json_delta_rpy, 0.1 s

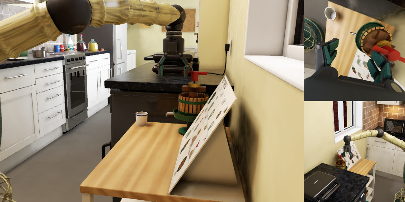R 853 160 251, 1 -1 -100, 98 -18 1, 90. Camera 759 -982 400, 1 98 -22, 100 0 1

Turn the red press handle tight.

{"arm": {"position": {"x": 5.4, "y": 19.5, "z": 0.1}}}
